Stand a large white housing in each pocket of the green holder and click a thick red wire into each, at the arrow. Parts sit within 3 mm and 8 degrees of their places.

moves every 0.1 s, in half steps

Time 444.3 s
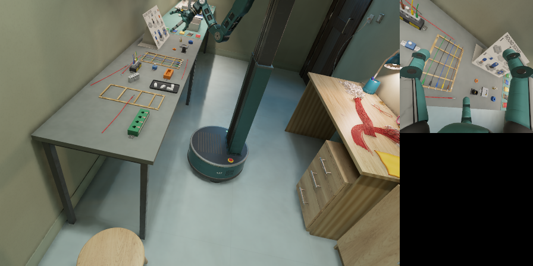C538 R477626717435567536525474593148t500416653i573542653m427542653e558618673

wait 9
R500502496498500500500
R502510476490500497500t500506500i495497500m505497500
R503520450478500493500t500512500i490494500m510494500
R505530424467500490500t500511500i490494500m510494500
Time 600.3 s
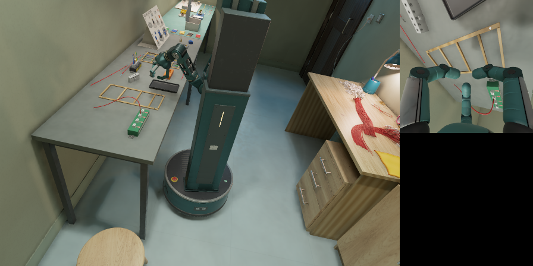C538 R460665578458591500546521414026t500478637i518511636m482511637e535666573

R500500498 B498501493
B503501497
B512501499
B522501499
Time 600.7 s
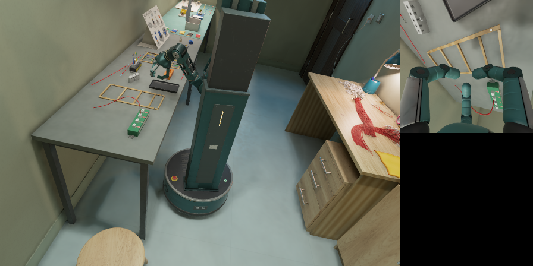C538 R460665580458591500546521414026t500478637i518511636m482511637e535666575

B531501496
B540500494
B548500494
B555500496
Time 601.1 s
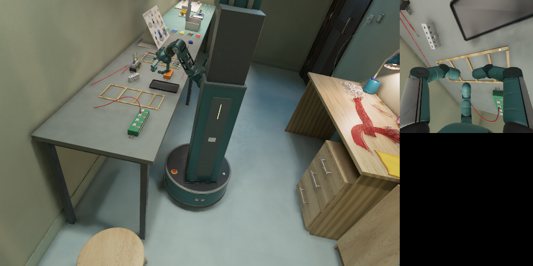C538 R459665599458591500546521414026t500478637i518511636m482511637e534666591

B560500496
B564500496
B567499496
B568499496
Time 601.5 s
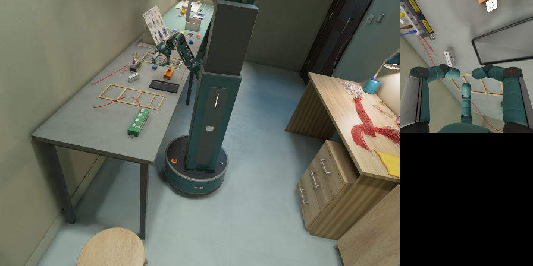C538 R456665628458591500546521414026t500478637i518511636m482511637e531666619

B569499498
B567499500
B564499500
B560499500
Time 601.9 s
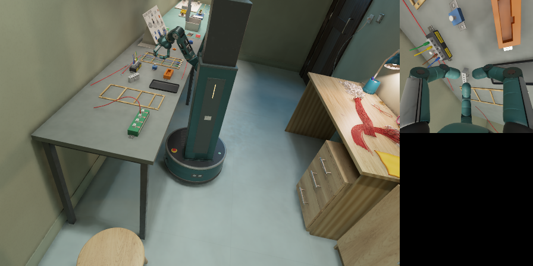C538 R454665657458591500546521414026t500478637i518511636m482511637e529666648

B554499501
B547499501
B539499502
B531500502
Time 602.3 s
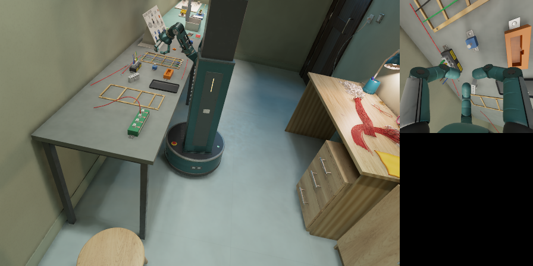C538 R452666675458591499546520413026t500478637i518511636m482511637e527666669

B522500502
B512500501
B505500503
R500498496 B507500512
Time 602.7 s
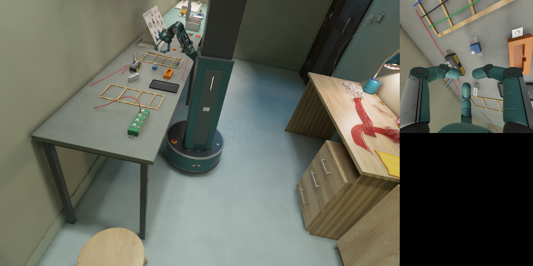C538 R452665680458591499546521414026t500478637i518511636m482511637e526666676

B515500526
B525500540
R497502508 B533501551
B540502562
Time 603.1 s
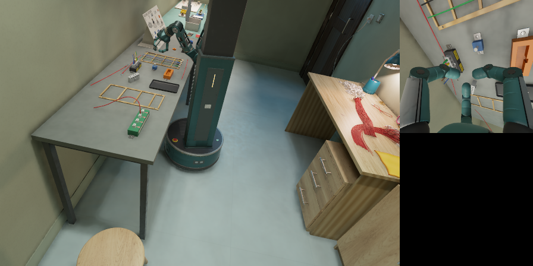C538 R448665679459591494557521420026t500478637i518511636m482511637e524666683

R500500500 B544502569
B546503572
B547503575
B547503574
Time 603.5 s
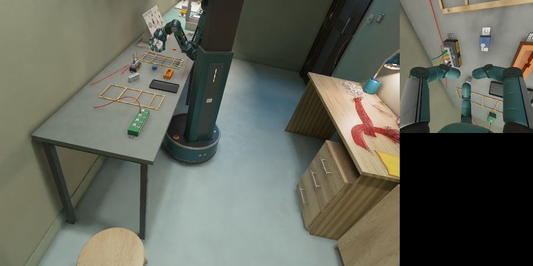C538 R443665677461591485573521435026t500478637i518511636m482511637e516666696

B544503569
B540502562
B534502552
R500500496 B527501542
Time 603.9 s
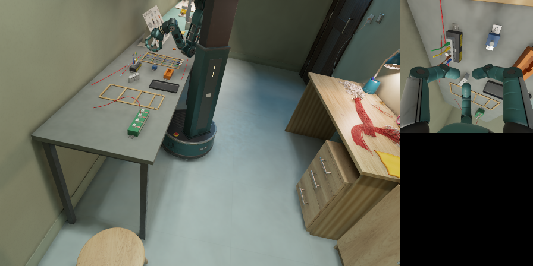C538 R439665674465591478584520449026t500478637i518511636m482511637e506666707

B518501528
B509501514
R502500500
hold
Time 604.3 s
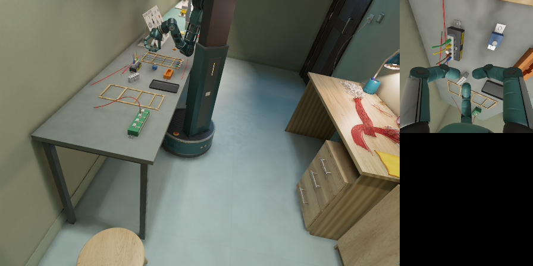C538 R438665673465591477585521452026t500478637i518511636m482511637e503666710

hold
hold
hold
R487486483488504501500 B500500500
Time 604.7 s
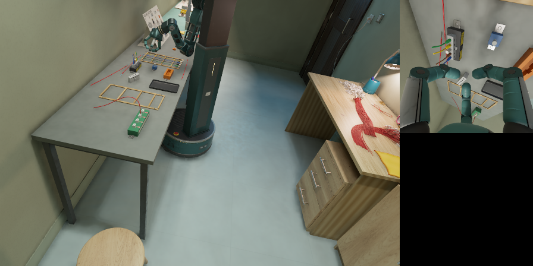C538 R437665673465591476585520452026t500478637i518511636m482511637e503666710

R474470462474510502500
R463456446460514501500
R454448435450518503500
R450452433448520501500
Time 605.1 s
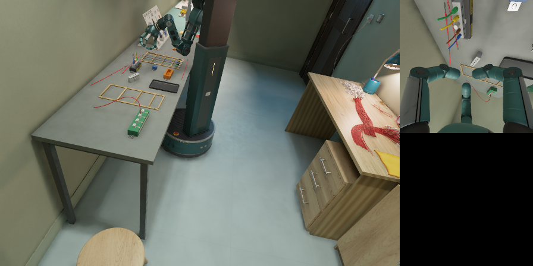C538 R429655660459579454578504438026t500478637i518511636m482511637e496663704

R450460439448522497500
R453468447448524491500
R455476451449526487500
R455484459451526483500
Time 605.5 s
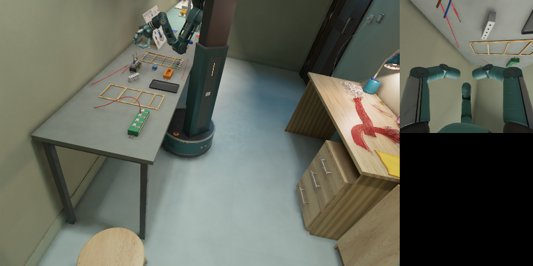C538 R419649649455563436567477429026t500478637i518511636m482511637e489660700

R456490467453528481500
R456494475455530479500
R457498481457530477500
R457502487459532475500
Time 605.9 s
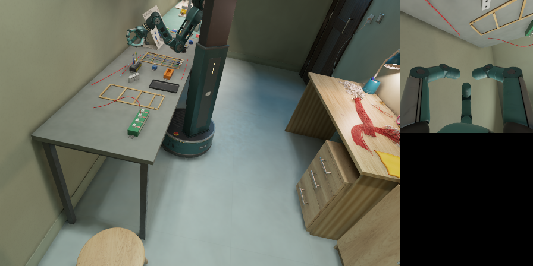C538 R408647642448546428542440432026t500478637i518511636m482511637e484657699

R454504491459534475500
R454506495461534475500
R456508501464536474500
R455510507464536472500
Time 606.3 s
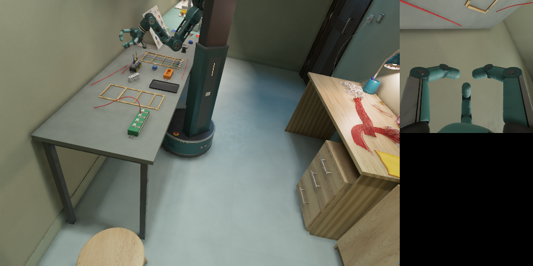C538 R398649642437536432511417446026t500478637i518511636m482511637e480655699

R457510509466536472500
R457510513468538472500
R459510515468540472500
R461514520468540472500
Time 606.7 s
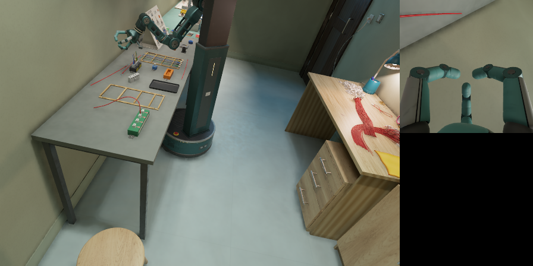C538 R388651645426535443479407470026t500478637i518511636m482511637e475653699

R463514522470538472500
R464514524472540470500
R468516526474540468500
R472518526474540468500
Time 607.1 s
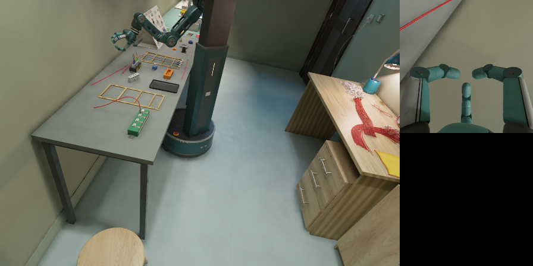C538 R382654650420541456456410496026t500478637i518511636m482511637e470650700

R474520528474540468500
R478520529476540468500
R484524529478542467500
R490526529478542465500
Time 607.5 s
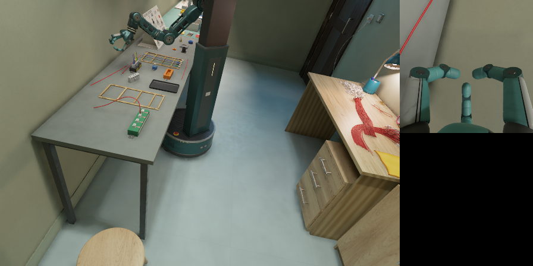C538 R377660657421556474438428531026t500478637i518511636m482511637e465646701

R494528530478540465500
R500530530482538465500
R506536528484540461500
R512538529485540459500
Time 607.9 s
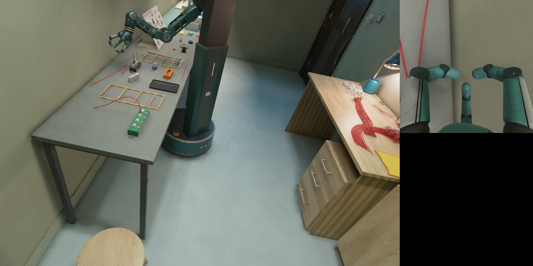C538 R377668664434574487435452559026t500478637i518511636m482511637e461644703

R518540527487538459500
R526544526489536459500
R531544524491536457500
R537546522493536455500
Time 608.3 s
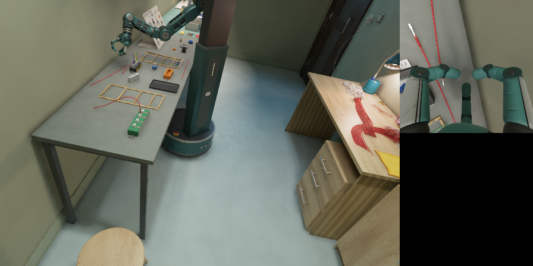C538 R383677669454589495442475577026t500478637i518511636m482511637e459642705

R543548523495534454500
R549552521497532454500
R551552521499530454500
R543542517498524462500
